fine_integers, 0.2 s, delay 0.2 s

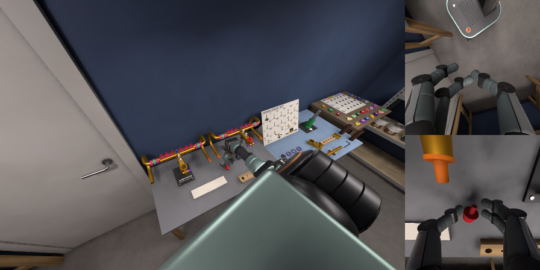R 410 -499 835, 2 -1 -100, -13 -99 1, 31, tips 0 -25 145, 12 24 147, -12 23 146. L 192 268 943, -2 -2 -100, -81 58 0, 8, tips 0 6 144, 12 -33 146, -12 -5 145. Base. Head -38 47. Camera 114 -49 1693, 54 -42 -73, -61 -79 0
41028,-49938,83514,31270,-2115,287,3121,0,-2481,14532,1151,2351,14654,-1152,2349,14630,19237,26789,94336,14251,-27732,166,791,0,585,14378,1152,-3335,14649,-1152,-498,14479,0,0,0,-6576,8215

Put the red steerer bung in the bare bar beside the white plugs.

41146,-49989,82822,31234,-2175,294,3133,0,-2491,14529,1152,2345,14647,-1151,2360,14624,19307,26777,94324,14250,-27733,176,694,0,530,14361,1151,-3302,14644,-1151,-446,14457,3,-9,-1,-6574,8216
